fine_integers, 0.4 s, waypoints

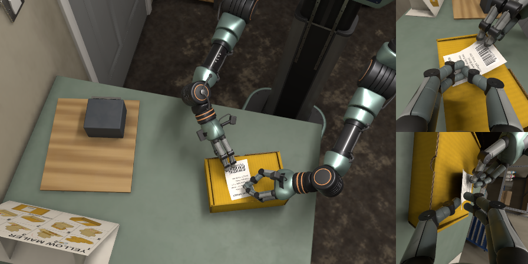R 530 -89 109, 48 69 -54, 31 44 84, 4, tips 0 -11 145, 12 11 146, -12 10 147. L 560 -2 98, 23 -78 -58, -96 -28 0, 0, tips 0 7 144, 12 -3 146, -12 -1 143. Base. Camera 994 21 1278, -40 -18 -90, -44 90 1
52970,-8933,10927,7626,24216,13184,391,0,-1056,14522,1151,1075,14649,-1152,1016,14657,56002,-220,9762,19071,-14394,9889,0,0,705,14412,1152,-331,14598,-1152,-112,14311,0,0,0

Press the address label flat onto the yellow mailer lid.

53049,-8890,10885,7630,24224,13184,0,0,-552,14517,1152,467,14646,-1152,524,14655,55707,33,8863,19156,-14432,9729,0,0,666,14355,1151,-300,14585,-1151,-628,14623,-1,3,1
